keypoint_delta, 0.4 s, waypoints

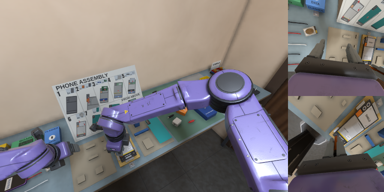R -101 556 278, 0 100 0, 11 0 99, 11. L -309 540 261, -8 87 48, 89 -15 43, 70. Base. Camera 1450, 0 66 75, 100 0 0

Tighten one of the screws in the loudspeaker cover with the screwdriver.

R501502502485500523515500478 L500500501500500499500501499
